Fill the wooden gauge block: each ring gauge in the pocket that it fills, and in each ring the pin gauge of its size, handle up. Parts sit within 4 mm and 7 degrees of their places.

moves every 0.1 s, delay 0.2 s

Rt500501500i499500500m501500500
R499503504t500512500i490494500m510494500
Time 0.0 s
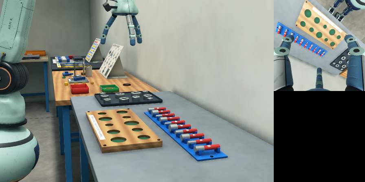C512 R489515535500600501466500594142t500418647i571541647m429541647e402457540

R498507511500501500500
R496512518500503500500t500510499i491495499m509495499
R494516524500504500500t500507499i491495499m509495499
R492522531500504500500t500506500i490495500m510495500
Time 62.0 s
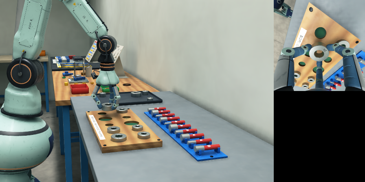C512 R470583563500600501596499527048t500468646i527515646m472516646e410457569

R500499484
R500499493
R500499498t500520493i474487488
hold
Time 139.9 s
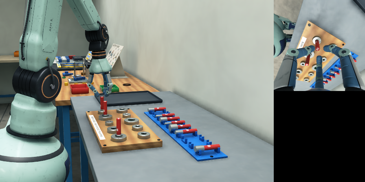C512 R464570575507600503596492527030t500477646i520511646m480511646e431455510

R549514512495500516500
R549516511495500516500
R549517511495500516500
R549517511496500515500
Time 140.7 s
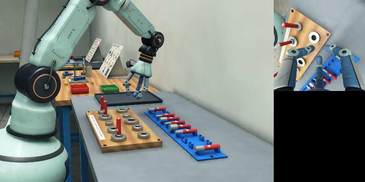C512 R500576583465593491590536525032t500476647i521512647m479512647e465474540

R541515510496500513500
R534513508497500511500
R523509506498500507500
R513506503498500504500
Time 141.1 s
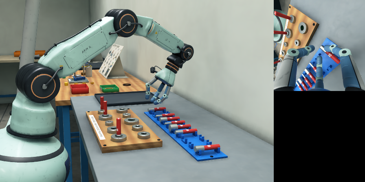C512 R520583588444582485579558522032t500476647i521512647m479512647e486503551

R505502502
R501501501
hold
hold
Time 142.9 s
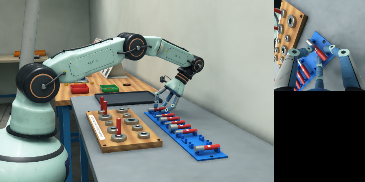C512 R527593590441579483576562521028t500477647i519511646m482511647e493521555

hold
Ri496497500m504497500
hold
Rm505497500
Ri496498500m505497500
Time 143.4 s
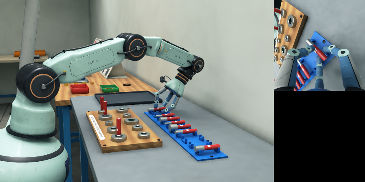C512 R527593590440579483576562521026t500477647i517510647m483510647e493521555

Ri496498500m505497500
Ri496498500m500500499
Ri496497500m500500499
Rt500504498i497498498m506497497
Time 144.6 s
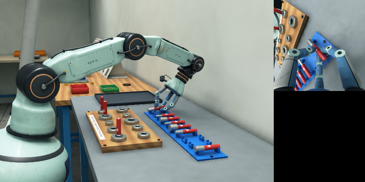C512 R527591589440578483576562521014t500481645i512505646m488506646e493521555

R499473495501500499500t500503499i488497494m512495494
R496474484501500496500m512497494
R492478468502500493500i490498495
R488483457503500491500
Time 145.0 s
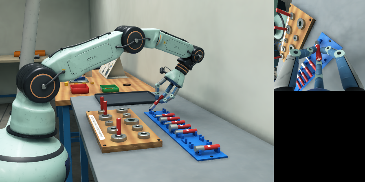C512 R526581588442580484577560522011t500483645i510505645m489504646e492514553

R487486451503500490500t500504498
R488489451503500489500i493495496m508496496
R488492450503499489500t500506497i495494497m505497497
R487494449502499489500i496494497
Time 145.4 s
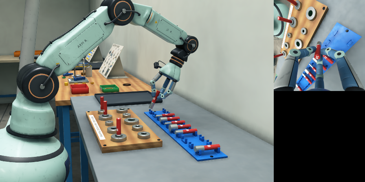C512 R522575569454588488584548524009t500482646i506507644m493505645e482489540

R487496450502500489500i496494497
R487498450503500489500
R487499449503500489500
R487499450502500489500i496493497m504496498
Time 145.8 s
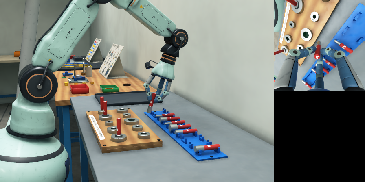C512 R517573547469595492591531526009t500481646i507507644m493505645e467471526

R487499450502500489500
R486499450502499489500
R486499450502499490500
R488499455502500491500t500508497i497493497
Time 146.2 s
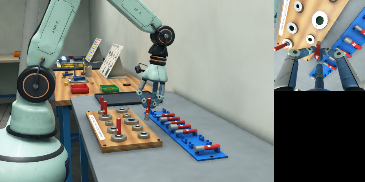C512 R512573524486599497595514527009t500481646i507506644m493504645e452461515

R491500462502500492500
R493500471501500493500
R495499480500500495500t500508496i497492496m503497498
R497499489500500498500
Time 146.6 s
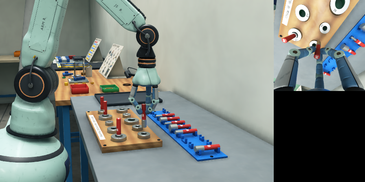C512 R507573506500600501596500527009t500481646i508505645m493504645e439457511

R499500495
hold
Rt500509496m502497499
hold
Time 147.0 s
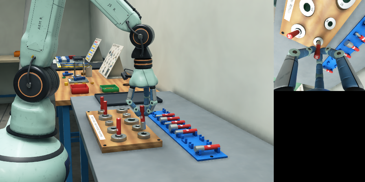C512 R506572501503600501596497527009t500481646i508505644m493504645e436456510

hold
hold
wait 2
R501502500499500501500i497491497m501497499
R503504500498500502500
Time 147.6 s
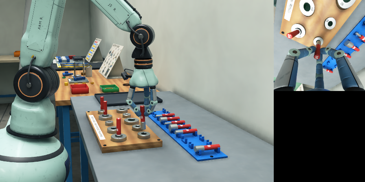C512 R506572502503600501596497527009t500481646i508505644m493504645e436456510

R504506500497500503500
R504507499496500504500
R502507499
R500508500
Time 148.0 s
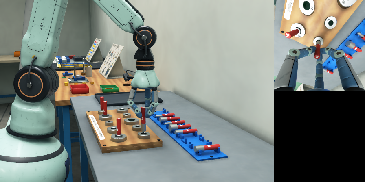C512 R507574501500600498596500527009t500481646i508505645m493504645e440457510

R499509501
R500510501
R501510500
R500509500
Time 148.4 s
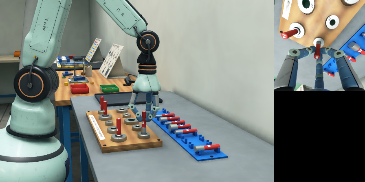C512 R508578501498600496596503527009t500481646i508505645m493504645e443458510

hold
R500501500
R500500500
hold
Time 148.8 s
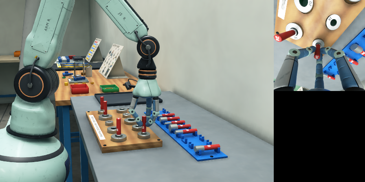C512 R508582501498600496596503527009t500481646i508505645m493504645e446459510

Rt500507497i497495497m500497499
R500501500t500502499i499498499m500499500
Rt500499500i501500500m499501500
Rt500497500i503501500m497502500
R500499500t500495500i505502500m496503500
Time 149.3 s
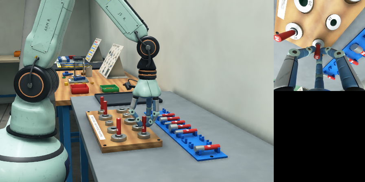C512 R508582501498600496596503527010t500480646i508505645m493504645e446459510

R500494500t500493500i511506501m489507501
R500487500t500496500m489506501
R500478500t500501501
R502472500500500501500i503502501
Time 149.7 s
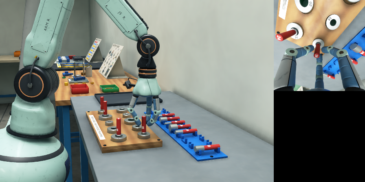C512 R508580501498600496596503527025t500473646i516509645m486509646e445458510

R513481504498500507500
R527494509497500513500t500501500
R537506512496501517500
R540511512496501518500
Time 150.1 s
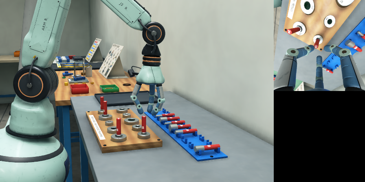C512 R511571503492599494596510527032t500475647i520512646m480511646e443458510

R540513512496500519500
R539514513495500519500
R539516514495500518500
R539518513496501518500
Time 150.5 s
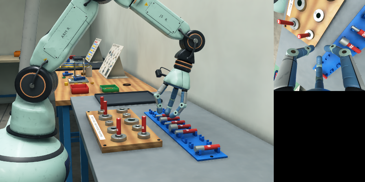C512 R527575508464593489589538525032t500476647i520512646m480511646e471471513

R535520511496501516500
R529521509497500514500
R520516507498500510500
R512512505498500506500
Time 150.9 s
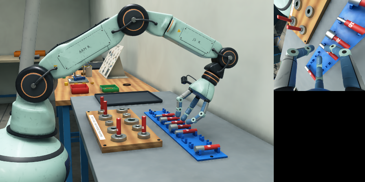C512 R543582513442580483577560522032t500476647i520512646m480512646e496497517

R505506502
hold
hold
hold
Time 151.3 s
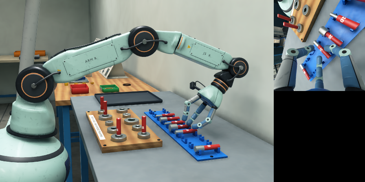C512 R547586515436574481572567520032t500476647i520512646m480512646e504514519

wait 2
R500504499t500503499i497499499m502499499
R500507498500501500500t500506498i493496498m507496498
R500510498t500502499i498499499m502499499
R500512499t500504499i496497499m505498499
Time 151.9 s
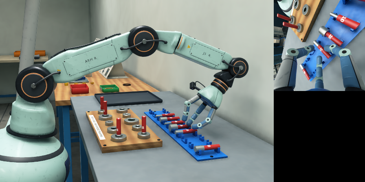C512 R547586515436575481572567520031t500476647i520512646m480511646e504515518

R500512500t500498501i503501501m497502501
R500510500
R500509500
R500507500m499501501
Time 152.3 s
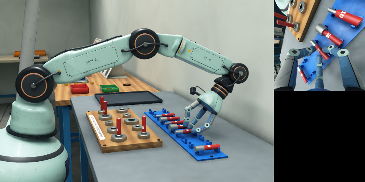C512 R547591514436574482572567520022t500480645i516509645m484509645e505517518

R500505500i503502501
Ri504503502m496502502
Ri505503502
Ri506503502m495501502
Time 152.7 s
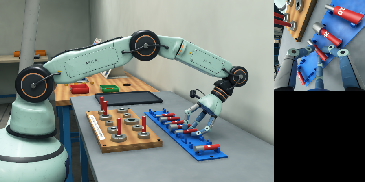C512 R547593514436575482572566520024t500478646i516509645m484510645e505518518

Ri500499501m501498501
Rt500499500i499498501m502498501
Ri498497501m503497500
Ri496497500m505497500
Ri495497500m505497500
R500501500i495497500m505497500
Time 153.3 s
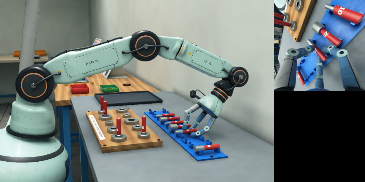C512 R547594514436575482572567520023t500477646i515509647m485509647e506518518

Rt500501500i498499499m502499499
Rt500505498i495497496m506497496
Rt500509497i492495494m509495494
Ri491495495m510494494
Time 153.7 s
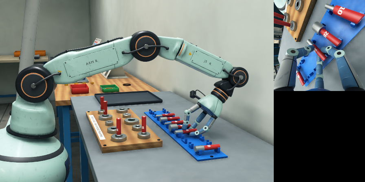C512 R547594514436574482572567520019t500476647i512507647m488507647e506518518

Rt500509497i490495495
Rt500508497i491495495
R500496500
R500490500
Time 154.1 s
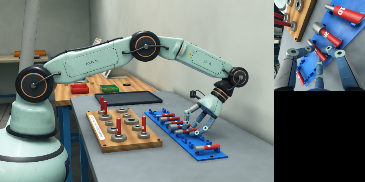C512 R547594514435574482572567520016t500477646i511506646m489506646e506518518

R501483500
R500478500m510495494
R496474501501500499500m508495495
R492472501501500496500m506496496
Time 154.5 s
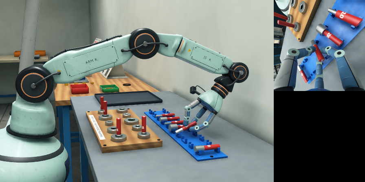C512 R547588514436575482572567520011t500480645i510505645m491505645e505516518

R481474503502500491500m504497498
R470479505504500486500i495496497
R465483505505500484500m503497498
R464488505505500483500
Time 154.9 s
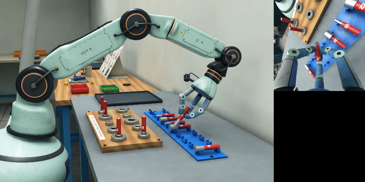C512 R541578515444581484578559522009t500480645i508505644m493504644e498501518

R464493505505500483500
R464496505505500484500
R464497505505500484500
R463498505505500483500t500506497i496495497m503496498
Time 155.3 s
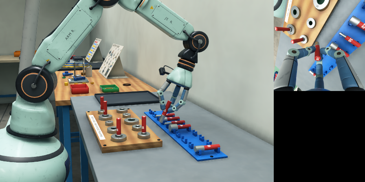C512 R526574517467594491590535525009t500480645i508505644m493504644e475474516

R463499505505500483500
R465498505505500484500
R469498505504500486500
R474498504503500488500
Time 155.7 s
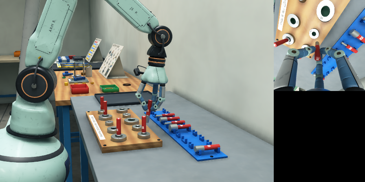C512 R511573520492600498596508527009t500480645i508505644m493504644e449460513

R482499503503500492500
R490499502502500496500
R496500500
R499500500
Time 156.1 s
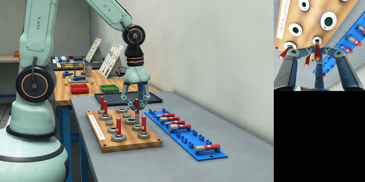C512 R501573521508600502596491527009t500480645i508505644m493504644e430455511

Rt500507497i497494497
Rm502497499
hold
hold
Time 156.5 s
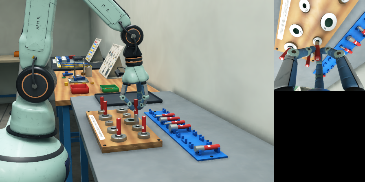C512 R501573521509600503596491527009t500480645i508504644m493504644e429455510

hold
hold
R501503500
R503507499500500501500
R504509499500500502500
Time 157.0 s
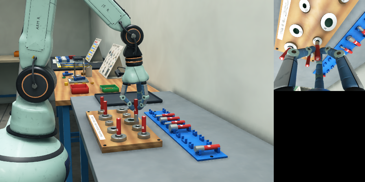C512 R501573521508600503596491527009t500480645i508504644m493504644e429455510

R504509499
R502508500
R500508500
R499509500
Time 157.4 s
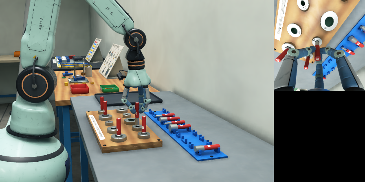C512 R502576521507600503596493527009t500480645i508504644m493504644e434456511

R500510500
R500510500t500508497i497494498m501497499
R500508500
R500504500
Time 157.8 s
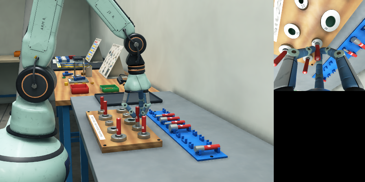C512 R502580521507600503596493527009t500480645i508504644m493504644e437456512

hold
R500500500
hold
Rt500506497i498496498m501498499
R500501500t500502499i499499499m500499500
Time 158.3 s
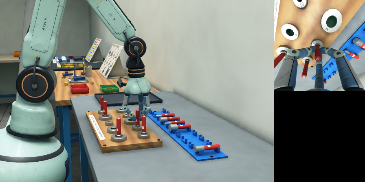C512 R502583521507600503596493527009t500480645i509504645m493504645e439457512

Rt500499500i501501500m499501500
Rt500497500i503501500m497502500
R500499500t500495500i505502500m495503500
R500495500m496502500
R500489500t500498501i508505501m491505501
R500481500t500502501i507505501m492505501
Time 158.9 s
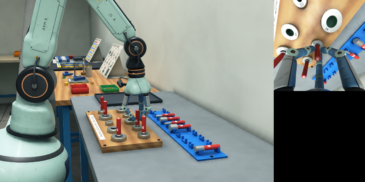C512 R502583521507600503596493527016t500477645i511506645m490506645e439457512

R501474500500500501500i506504501m493504501
R502470500i503502501
R505472501499500503500i502501501m498501501
R516487502497500509500t500499501m499501501
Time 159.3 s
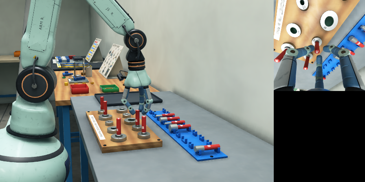C512 R503575521506600503596493526029t500476646i519511646m482510646e433455511

R528503504496500514500t500499500
R534513505495500516500
R534516505495500517500
R533516505495500517500
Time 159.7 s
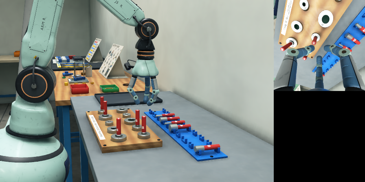C512 R509568522495600499596505527032t500476647i520511647m479512647e440457512

R533517505495500516500
R534517505495499516500
R534517505496499516500
R533517505496500517500
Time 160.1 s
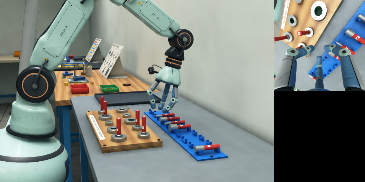C512 R523575524469595492591532525032t500476646i520512647m479512647e469470518

R532517505495500516500
R528515504496500514500
R523512503497500511500
R515509502497500508500
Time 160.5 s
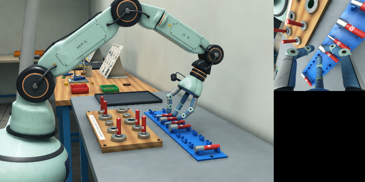C512 R537582526446583485580556523032t500476646i520512647m479512647e492494522

R509506502498500505500
R504502501
hold
hold
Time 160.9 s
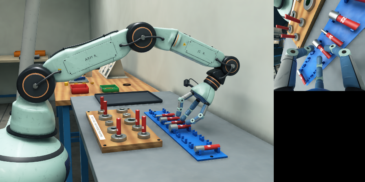C512 R544586527436574482572567520032t500476646i520512647m479512647e502512524

hold
hold
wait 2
R501506499t500501500i497499499m503498499
R501511498t500505498i493496497m507496497
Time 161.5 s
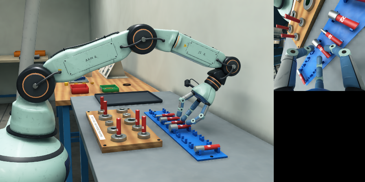C512 R544586527436574482572567520032t500476646i520512647m479512647e502513524

R500513498500501500500t500501500i498499499m502499499
R500513499t500503499i496498498m504497498
R500513500t500499501i501501501m499500501
R500511500t500503499i497498499m504498499
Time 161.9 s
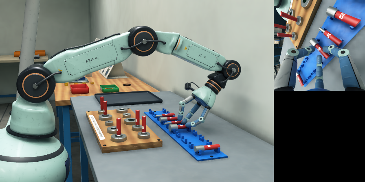C512 R544590527435574482572567520023t500479645i516509645m484510645e503515524

R500506500t500506498i493496497m507496497
Rt500499501i505502502m497502501
Ri506503503m494503502
Ri507504503m493504503
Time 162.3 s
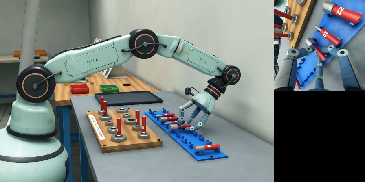C512 R544594527435574483572567520019t500479645i513508644m486508644e504517524

Rt500500501m497502502
Rt500499501i498498501m502499501
Rm503497500
Rt500500499i497497500m504497500
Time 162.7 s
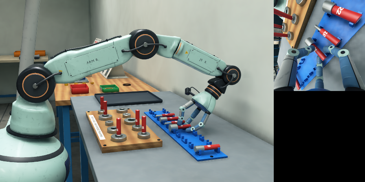C512 R544594527435574482572567520027t500477647i517511646m482511646e504517524

Ri495497500m505497500
Ri495497500
Rt500499501i495497500m505497500
Rt500501500i497499498m503498498
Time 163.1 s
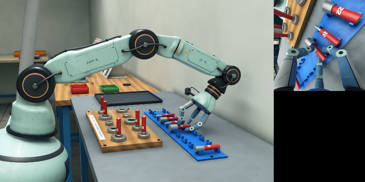C512 R544594527435574482572567520021t500477646i514508647m486508647e504517524

Rt500505499i494497496m507496496
Rt500507497i493496495m508496495
Rt500507497i492496495m509495495
Rt500508497i492495495m509494494
